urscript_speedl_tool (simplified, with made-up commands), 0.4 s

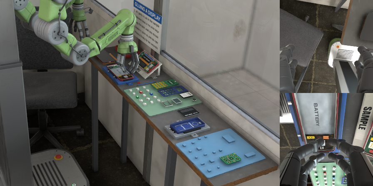R -12 914 1823, 7 99 -14, 88 0 47, 7, tips 18 -12 147, 18 11 146, -18 11 147, -18 -11 147. L -294 883 2172, 0 100 0, 57 0 -82, 126, tips 18 74 147, 18 -74 147, -18 -74 147, -18 74 147. Base. Camera 961, 2 49 87, 100 -5 0

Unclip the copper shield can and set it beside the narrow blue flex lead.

right: speedl(in_tool([0.004, 0.001, 0.029, 0.00, 0.00, 0.00]), a=5)
right: rq_move(241)
right: set_thumb([0.000, 0.000, 0.000])
right: set_index([0.000, 0.000, 0.000])
right: set_middle([0.000, 0.000, 0.000])
right: set_ring([0.000, 0.000, 0.000])
left: speedl(in_tool([0.000, 0.000, 0.000, 0.00, 0.00, 0.00]), a=5)
left: rq_move(0)
left: set_thumb([0.000, 0.000, 0.000])
left: set_index([0.000, 0.000, 0.000])
left: set_middle([0.000, 0.000, 0.000])
left: set_ring([0.000, 0.000, 0.000])
set_base([0.000, 0.000, 0.000])
